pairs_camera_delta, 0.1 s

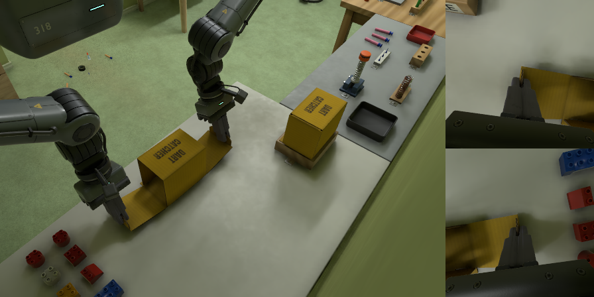R -231 152 775, 21 80 57, -67 54 -51, 3. L 1 -36 950, 21 79 58, -67 55 -50, 4. Base. Camera 742, 4 -65 -76

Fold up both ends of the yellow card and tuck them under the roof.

R: position x=-2 y=-4 z=-6 rotation rx=+10.1 ry=+7.5 rz=-5.9 grip=+3 | L: position x=+1 y=-6 z=-3 rotation rx=-10.3 ry=-7.4 rz=+5.9 grip=+3 | base forward=+0 left=+0 turn_left=+0.0
